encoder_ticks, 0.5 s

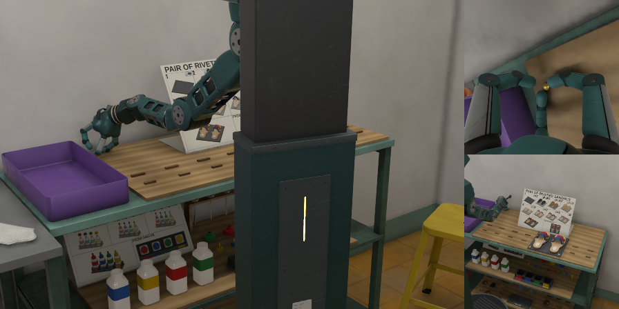R joints -20 44 46 56 -35 119, 687 318 20, 33 39 -86, -55 -66 -51, 22, tips 0 -19 136, 17 10 136, -17 10 136. Torso joints 585. Base. Camera -1205 531 636, 89 -32 -32, -34 -94 -1
1820,2549,2568,2683,1649,3401,22,0,-19,136,17,10,136,-17,10,136,585,0,0,2048

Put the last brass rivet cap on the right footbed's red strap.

1819,2556,2544,2702,1659,3377,14,0,-14,136,13,8,136,-13,8,136,585,0,0,2048
